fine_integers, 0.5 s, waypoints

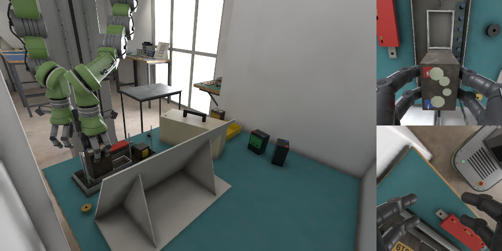R 331 -219 91, -1 0 -100, -75 66 0, 60, tips 18 -37 138, 18 38 138, -18 38 139, -18 -38 139. L 491 -181 105, 0 0 -100, 100 5 0, 40, tips 19 28 146, 18 -28 146, -18 -27 146, -18 28 146. Base. Camera 1060 -357 494, -59 67 -45, 72 69 7
33091,-21889,9102,12917,-28569,-20,5972,1818,-3747,13822,1842,3825,13840,-1842,3790,13857,-1842,-3805,13872,49149,-18145,10514,-21581,-22785,17,3973,1895,2799,14599,1842,-2773,14574,-1842,-2742,14584,-1842,2836,14610,0,0,0

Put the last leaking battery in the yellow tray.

33029,-21880,9121,12919,-28572,-5,5942,1818,-3680,13803,1842,3766,13845,-1842,3781,13866,-1842,-3767,13878,49510,-15957,23964,-21585,-22790,14,2476,1878,-975,12754,1842,2370,11514,-1842,2394,11525,-1842,-2356,11463,8,6,4
